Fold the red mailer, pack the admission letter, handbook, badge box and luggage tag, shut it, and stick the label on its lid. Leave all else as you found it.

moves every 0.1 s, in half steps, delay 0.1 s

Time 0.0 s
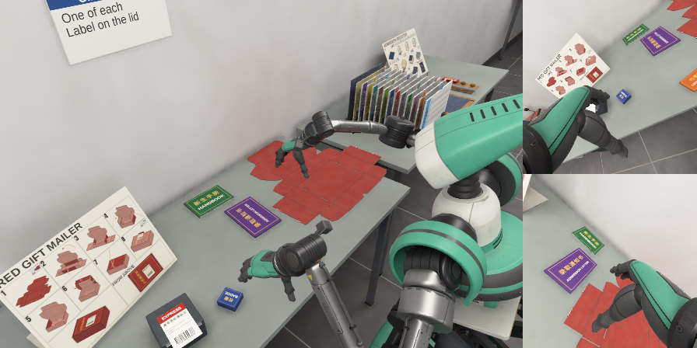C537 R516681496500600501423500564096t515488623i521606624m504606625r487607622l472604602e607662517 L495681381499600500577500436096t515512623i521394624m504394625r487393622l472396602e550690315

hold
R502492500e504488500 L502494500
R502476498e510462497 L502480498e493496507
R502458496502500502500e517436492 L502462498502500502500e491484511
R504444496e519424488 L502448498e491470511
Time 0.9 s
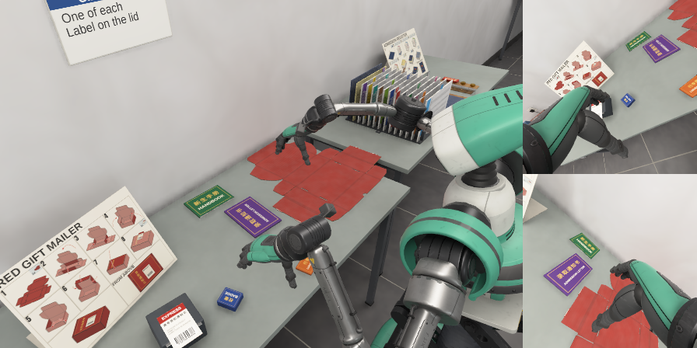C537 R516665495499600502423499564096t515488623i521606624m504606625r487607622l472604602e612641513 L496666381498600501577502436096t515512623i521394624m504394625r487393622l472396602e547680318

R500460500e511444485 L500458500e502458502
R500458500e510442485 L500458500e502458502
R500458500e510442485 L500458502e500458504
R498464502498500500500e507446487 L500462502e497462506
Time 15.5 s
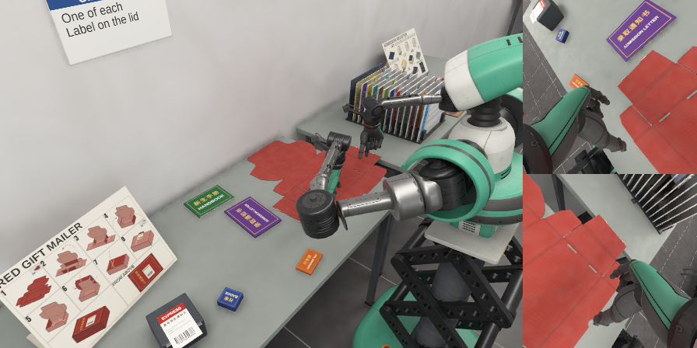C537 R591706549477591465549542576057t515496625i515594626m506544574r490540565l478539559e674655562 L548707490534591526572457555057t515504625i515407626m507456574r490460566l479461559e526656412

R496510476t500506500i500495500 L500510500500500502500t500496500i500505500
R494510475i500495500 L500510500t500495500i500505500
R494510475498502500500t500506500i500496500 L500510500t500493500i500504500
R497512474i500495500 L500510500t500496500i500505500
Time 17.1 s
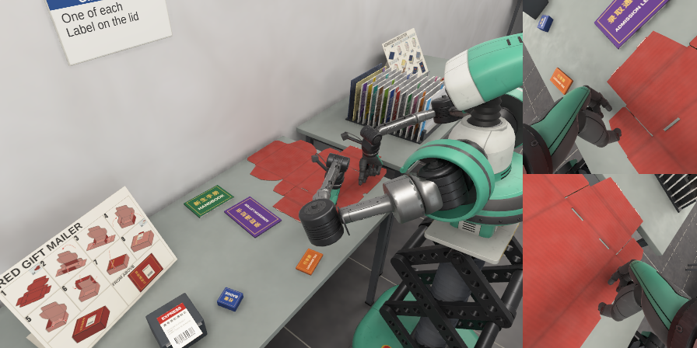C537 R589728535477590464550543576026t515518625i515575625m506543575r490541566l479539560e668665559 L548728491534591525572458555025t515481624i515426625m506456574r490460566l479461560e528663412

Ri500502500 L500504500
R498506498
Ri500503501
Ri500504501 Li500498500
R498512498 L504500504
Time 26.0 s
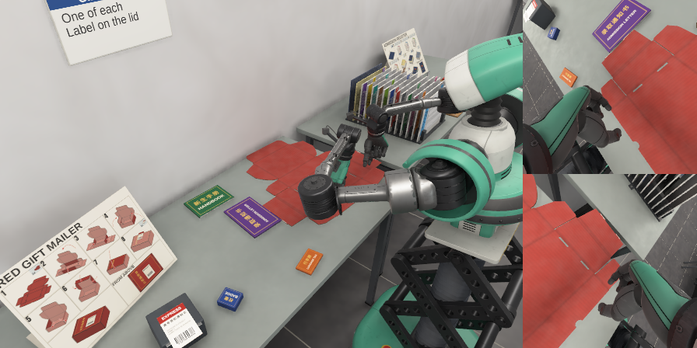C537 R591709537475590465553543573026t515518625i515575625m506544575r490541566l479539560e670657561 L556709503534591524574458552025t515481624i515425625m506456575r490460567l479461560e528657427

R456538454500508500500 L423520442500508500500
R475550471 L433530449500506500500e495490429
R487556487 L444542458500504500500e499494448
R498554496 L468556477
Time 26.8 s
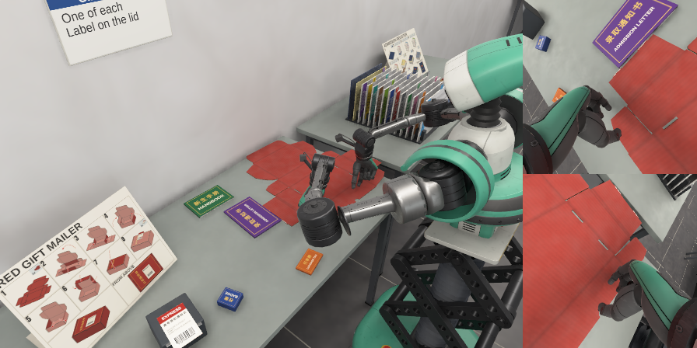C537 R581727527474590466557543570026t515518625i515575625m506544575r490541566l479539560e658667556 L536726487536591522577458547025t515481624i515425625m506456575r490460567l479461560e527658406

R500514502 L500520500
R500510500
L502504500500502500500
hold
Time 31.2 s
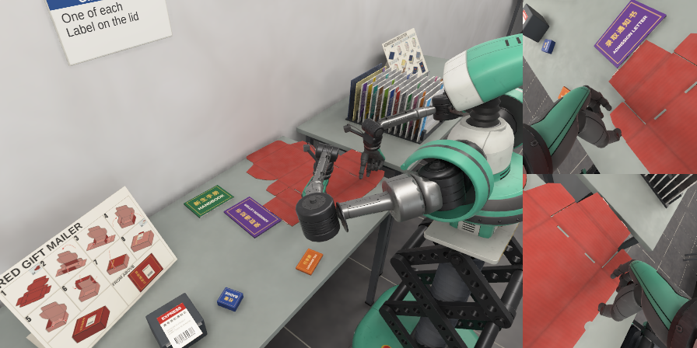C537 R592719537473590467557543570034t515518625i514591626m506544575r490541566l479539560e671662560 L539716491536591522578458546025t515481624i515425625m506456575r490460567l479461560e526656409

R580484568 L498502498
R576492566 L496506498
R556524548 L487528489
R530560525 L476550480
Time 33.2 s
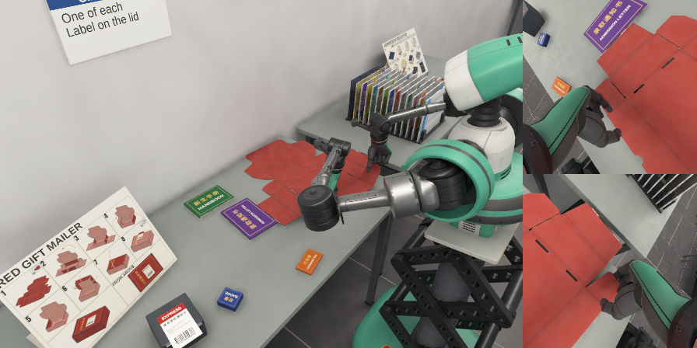C537 R596718540473590467557543570018t515525623i516573625m506543571r490540563l478540557e676660561 L551717501536591522578458547023t515481624i516429625m506457575r490460567l479461560e528660423

R457516464496500504500r500500501l501500501 L541516536502500496500e514512540
R465526470493500507500r500500501 L533526529505500492500e514518523
R476532478491500507500 L526534521507500491500e509520511
R482532482493500507500 L521534516507500491500
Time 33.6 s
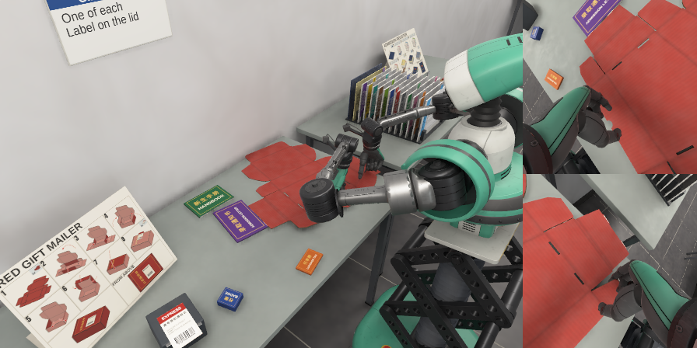C537 R587720533471589464556546569026t515518624i515576626m506543574r490540566l479540559e667662560 L560720509538590523577455546025t515481624i515425625m506456575r490460567l479461560e531662431

R489530489493500505500 L513530509505500492500
R493524493495500506500 L507522507505500494500
R496516496496500504500 L504516504
R498508498 L502510502
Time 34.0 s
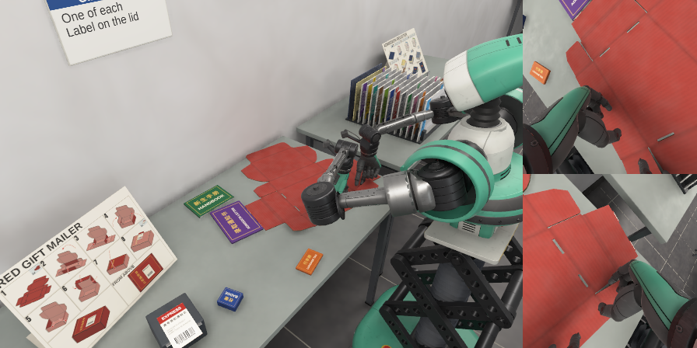C537 R584726530468586460554551567026t515518624i515576626m506543574r490540566l479540559e666666558 L563726511543586526574450544025t515481624i515425625m506456575r490460567l479461560e532665432

hold
R500498500 L500496498
R506480505504500496500 L495480493498500504500
R511460509509500493500 L489460491495500508500
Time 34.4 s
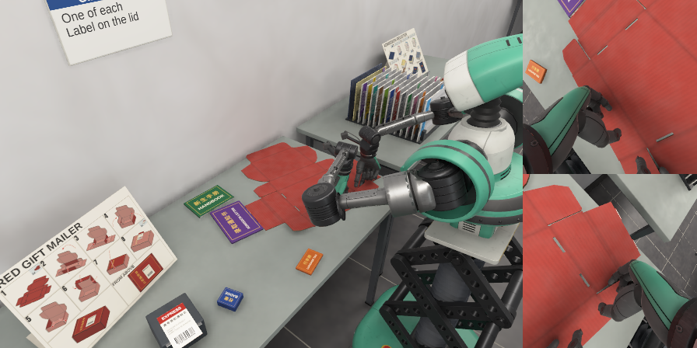C537 R584727530468586460554552566026t515518624i515576626m506543574r490540566l479540559e667666558 L563727512543586526574449544025t515481624i515425625m506456575r490460567l479461560e532665432

R519438514511500491500 L483440484493500511500
R524428518511500491500 L480428480493500513500
R528420523 L474420475e483458488
R528424525502500496500 L470424475
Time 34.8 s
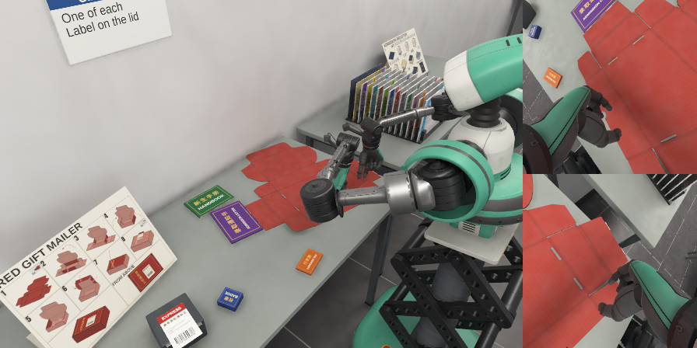C537 R588716533472590466556545570026t515518624i515576626m506543574r490540566l479539559e667662560 L560716509537590523577456546025t515481624i515425625m506456575r490460567l479461560e530661432

R521450516 L480450482498500500500
hold
hold
hold
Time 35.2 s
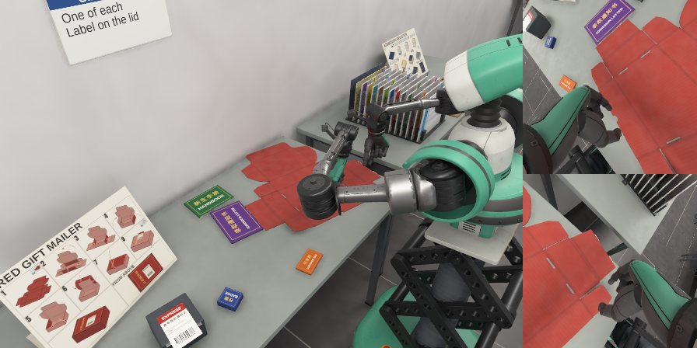C537 R592706536473590467557543570026t515518624i515576626m506543574r490540566l479540559e670658561 L556706505536591522578458546025t515481624i515425625m506456575r490460567l479461560e528656428

hold
R474504473500506500500e464502495 L464506478500504500500
R447512449500510500500 L430512457500508500500
R430514433502512500500 L409516445500510500500
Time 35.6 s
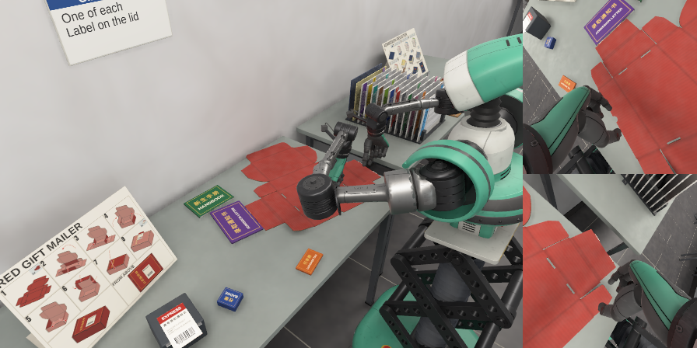C537 R590706535473590467558543569026t515518624i515576626m506543574r490540566l479540559e668658561 L554706504536591521578458546025t515481624i515425625m506456575r490460567l479461560e527655427

R432516431502514500500 L409516445500512500500
R434514433500514500500 L411514447500512500500
R438516436500514500500 L412514449500512500500
R442522438500512502500e430540451 L412514449500510500500
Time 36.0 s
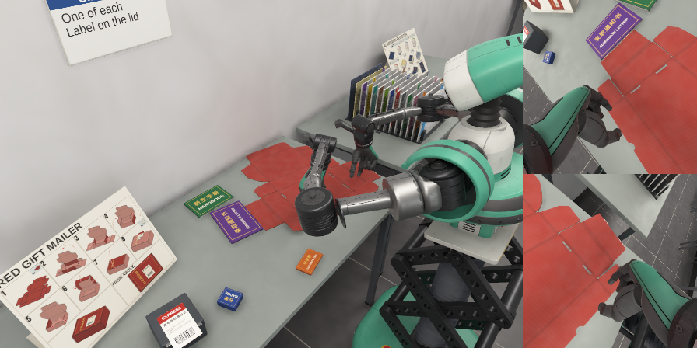C537 R576709521470591470564542564026t515518624i515576626m506543574r490540566l479540559e649662555 L535710493538591518582458539025t515481624i515425625m506456575r490460567l479461560e525654410

R447530445500510502500e445564440 L412516449500510500500
R463544462500508502500e471558451 L422526452500510500500
R482556482 L435538462500508502500
R496556496 L464552478500504502500
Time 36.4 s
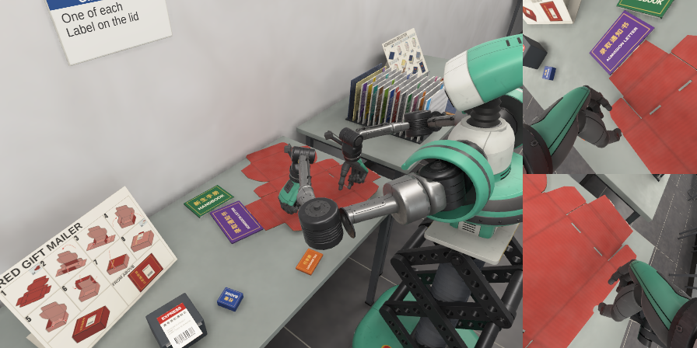C537 R565717510468591472569542558026t515518624i515576626m506543574r490540566l479540559e638673544 L516715481540591515585457532025t515481624i515425625m506456575r490460567l479461560e526652397

R502550500 L489562493
R502536500500500500500 L500554500e501510506
R500524502 L502540500
R500516500 L500526500
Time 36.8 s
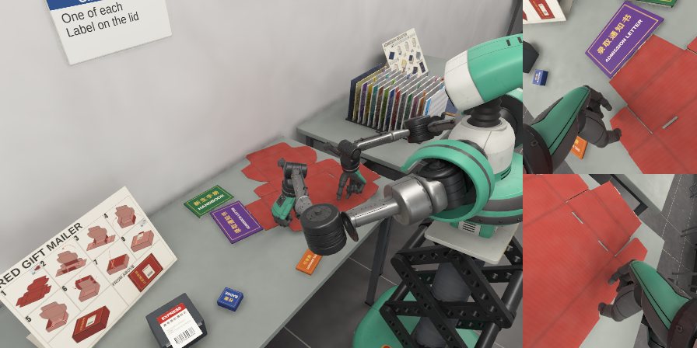C537 R565726510467590473569543558026t515518624i515576626m506543574r490540566l479540559e639676543 L513725479540591514585458531025t515481624i515425625m506456575r490460567l479461560e527655397

R502516500 L502520498500500500500
R502510500 L500510500
hold
hold
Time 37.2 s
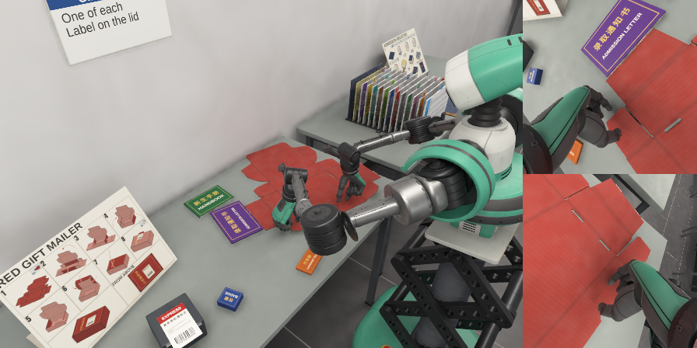C537 R565728510467591473569542558025t515518624i515573625m506543574r490540566l479540559e639676542 L513729479539591515585458531025t515481624i515426625m506456575r490460567l479461560e527655398

R498514498i500503500 L504500502i499499500
R498520498 L509498507i499498500
L515498510
Ri501506501 L515498511
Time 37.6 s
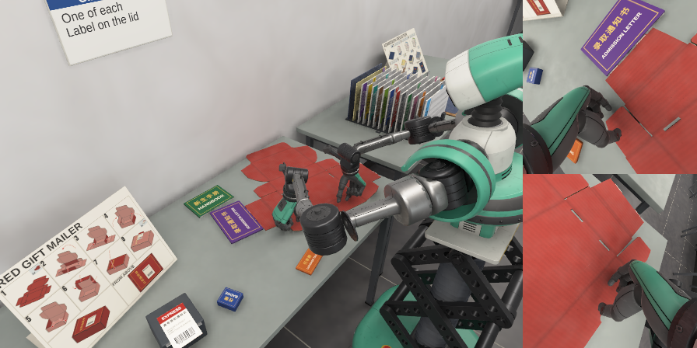C537 R565729510468591474570542558024t515518624i515571624m506543574r490540566l479540559e639677542 L514729480539591514585458531025t515481624i515425625m506456575r490460567l479461560e527655398

Ri500508502 L515500511
Ri500509502 L513500511
Ri500510503 L509500507i501503500
Ri500511502
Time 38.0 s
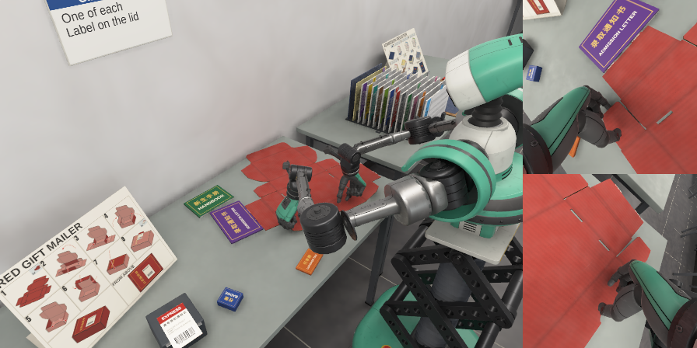C537 R565729510468591474570542559024t515518624i515571624m506543574r490540566l479540559e639677542 L517728482539591514585459532027t515481624i514421625m506456575r490460567l479461560e527656400

Ri500511502 Li502507500
R496518498i500512502
Ri500513502 Li500503500
Ri500514502
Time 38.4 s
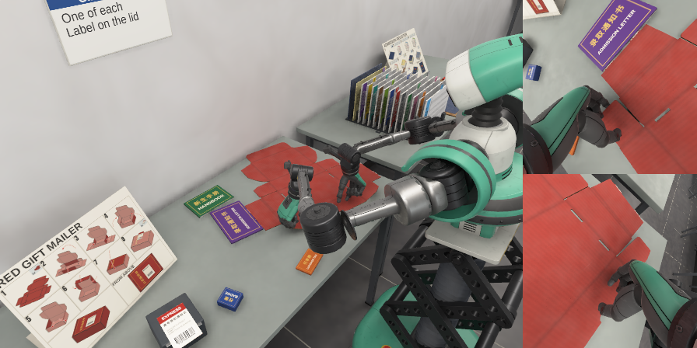C537 R565729510468591474570542559024t515518624i515571625m506543574r490540566l479540559e639677542 L518729482539591514585458531025t515481624i516425625m506456575r490460567l479461560e527656400

hold
Ri500515502 L496502504
hold
Ri500516501
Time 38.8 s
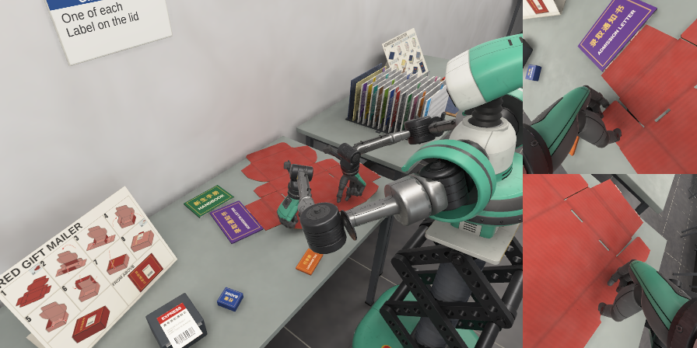C537 R565728510468591474570541559024t515518624i515572625m506543574r490540566l479540559e639677542 L518729482539591515585458531025t515481624i515426625m506456575r490460567l479461560e527656400

Ri500517501
Li499500500
Ri500518500 L500500502
L502500504
Ri500519500 L502500504i500499500
L502502504
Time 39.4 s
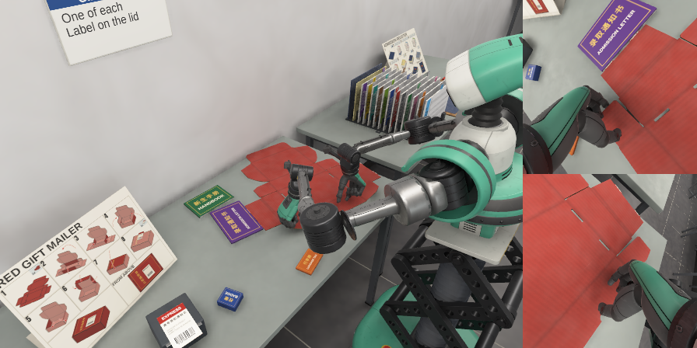C537 R565728510468591474569542559025t515518624i515573625m506543574r490540566l479540559e639677542 L518728482539591515585458531025t515481624i515425626m506456575r490460567l479461560e527656400

Ri499519501
Ri499519501
Ri499520501
hold
Li500501499
Ri500521500
L500502504i500501500
hold
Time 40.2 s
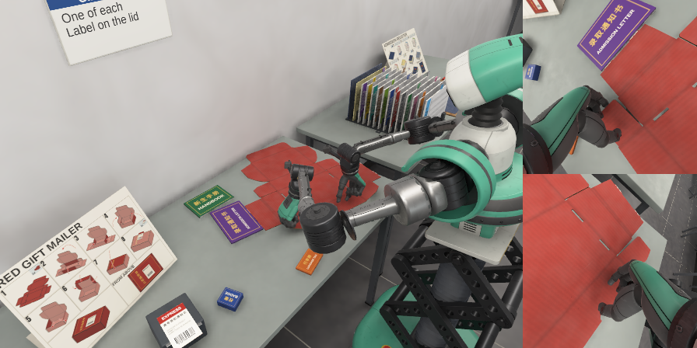C537 R565728510468591474569542559025t515518624i515574625m506543574r490540566l479540559e639677542 L518729483539591515585458531026t515481624i515425625m506456575r490460567l479461560e527657401

hold
Ri499522500 L498500502i500502500
hold
L502500504
L503502506
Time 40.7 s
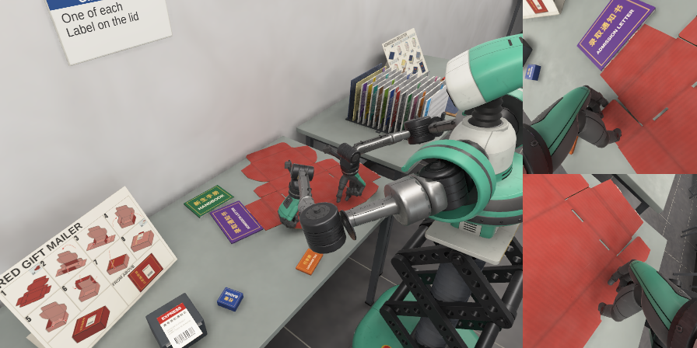C537 R565728510468591474569542559025t515518624i515574625m506543574r490540566l479540559e639677542 L518729483539591515585458531026t515481624i515425625m506456575r490460567l479461560e527657401

Ri500523500
hold
hold
Ri499523499 L504500504i501502500
L505500507
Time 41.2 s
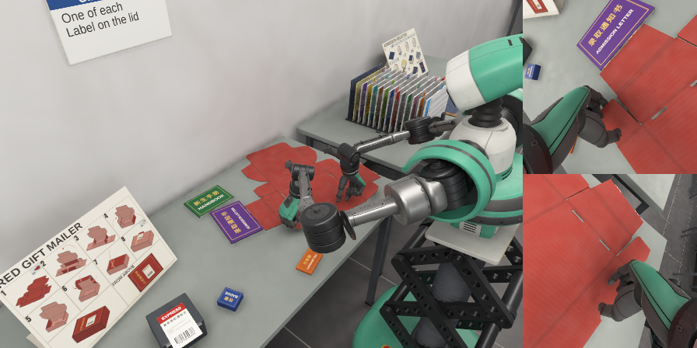C537 R565728509467591474569542559026t515518624i515574626m506543574r490540566l479540559e638677542 L519729483539591515585458531026t515481624i515425625m506456575r490460567l479461560e527657401

hold
L502502504
L500502502
hold
Ri500524499 Li500503500
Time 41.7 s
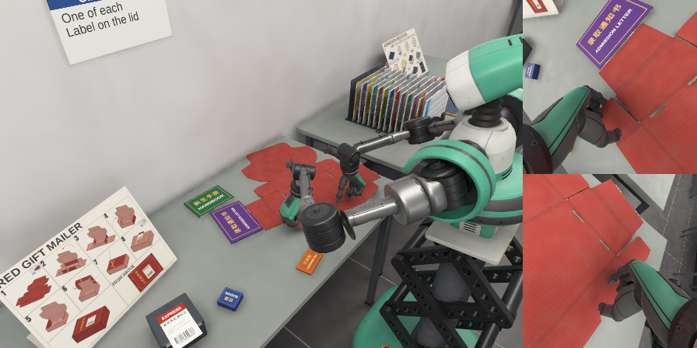C537 R565728510467591474569542559026t515518624i515575625m506543574r490540566l479540559e638677542 L520729484539591515585458531026t515481624i515424625m506456575r490460567l479461560e527657402

L502502504
L503502506
Ri499524499
L502500504
Li500502500
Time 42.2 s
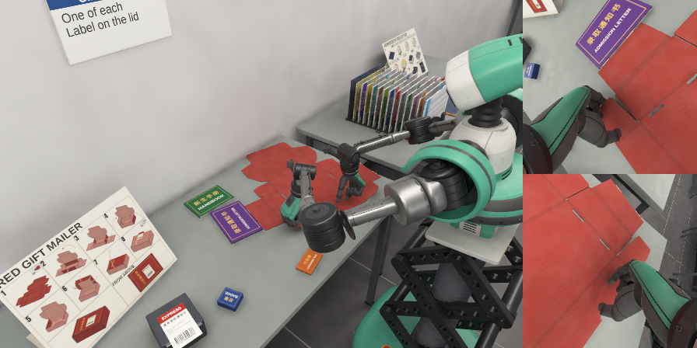C537 R565728509467591474569542559026t515518624i515575625m506543574r490540566l479540559e638677542 L520729484539591515585458531025t515481624i515425625m506456575r490460567l479461560e527657402

hold
hold
L502500504
L502496504
L504490504
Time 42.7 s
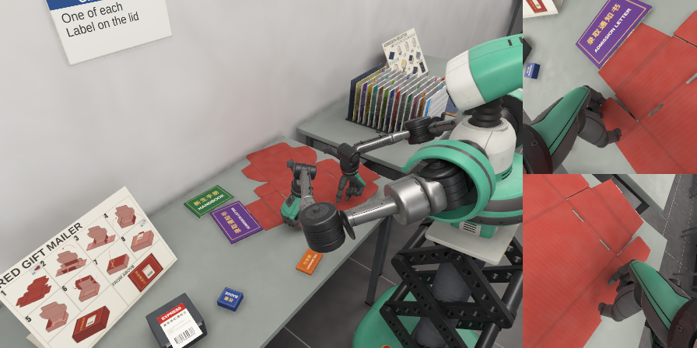C537 R565728509467591474569542559026t515518624i515575625m506543574r490540566l479540559e638677542 L521728484539591515585458531026t515481624i515425626m506456575r490460567l479461560e527657402

L502486504
L504482504i499502500
L504480504
L505476507
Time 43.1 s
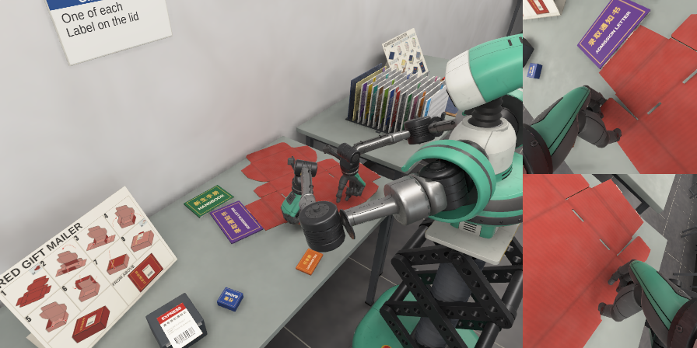C537 R565728509467591474569542559026t515518624i515575625m506543574r490540566l479540559e638677542 L522726485539591515585458531025t515481624i515426626m506457575r490460567l479461560e527656402

L509474509
L513472511
L515468513
L519468514i501501499
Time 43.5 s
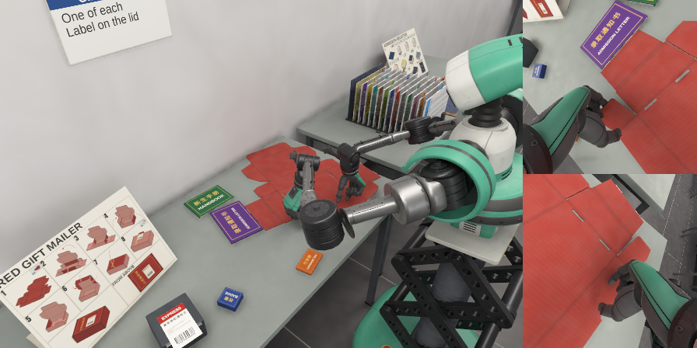C537 R565728509467591474569542559026t515518624i515575625m506543574r490540566l479540559e638677542 L524720486539591515585458531025t515481624i514425626m506457575r490460567l479461560e526655402

Ri500524499 L519470514
L494486499e496488496
L464502482i500501500e500488480
L445512471e503492470
